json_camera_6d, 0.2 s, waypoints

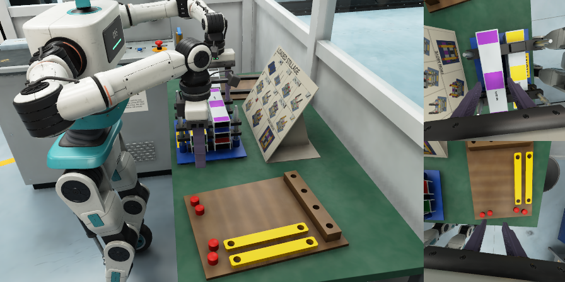R -28 39 862, 4 84 55, 3 55 -84, 41. L 16 -155 1242, 4 84 55, -99 10 -9, 68. Base. Camera 1539, -4 -84 -55
{"right": {"position": [-0.028, 0.039, 0.862], "rotation": [0.999, -0.050, 0.003, 0.029, 0.546, -0.837], "gripper": 0.041}, "left": {"position": [0.016, -0.155, 1.242], "rotation": [0.129, 0.538, -0.833, -0.991, 0.102, -0.087], "gripper": 0.068}, "base": [0.000, 0.000, 0.000]}

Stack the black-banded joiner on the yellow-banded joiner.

{"right": {"position": [-0.028, 0.038, 0.863], "rotation": [0.999, -0.049, 0.003, 0.030, 0.547, -0.837], "gripper": 0.041}, "left": {"position": [0.015, -0.194, 1.253], "rotation": [0.130, 0.537, -0.833, -0.991, 0.100, -0.089], "gripper": 0.068}, "base": [0.000, 0.000, 0.000]}
